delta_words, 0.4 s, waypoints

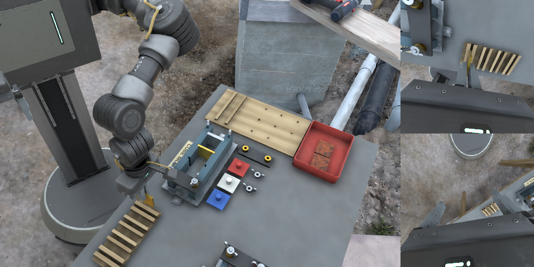R -452 579 513, 0 100 0, 85 0 53, 110. L -143 774 446, 0 100 -1, -51 -1 -86, 5. Base. Camera 1716, 1 76 64, 100 -1 0

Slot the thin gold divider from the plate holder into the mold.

R right 0 L right 42 up 55 away 40 tipaway 0 close 5 B500500500
